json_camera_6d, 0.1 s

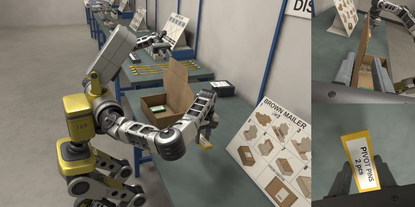R 204 158 1021, -1 88 48, -93 18 -34, 39. L 68 -273 1359, 34 69 -64, -93 15 -34, 31. Base. Camera 724, 1 -87 -48
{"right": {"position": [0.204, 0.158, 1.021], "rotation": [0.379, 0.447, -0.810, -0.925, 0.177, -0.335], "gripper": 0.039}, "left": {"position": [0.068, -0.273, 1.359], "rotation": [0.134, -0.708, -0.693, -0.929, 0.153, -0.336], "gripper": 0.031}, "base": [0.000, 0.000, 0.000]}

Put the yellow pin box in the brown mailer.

{"right": {"position": [0.167, 0.123, 1.032], "rotation": [0.556, 0.406, -0.725, -0.831, 0.257, -0.494], "gripper": 0.027}, "left": {"position": [0.068, -0.273, 1.359], "rotation": [0.134, -0.708, -0.693, -0.929, 0.153, -0.336], "gripper": 0.031}, "base": [0.000, 0.000, 0.000]}
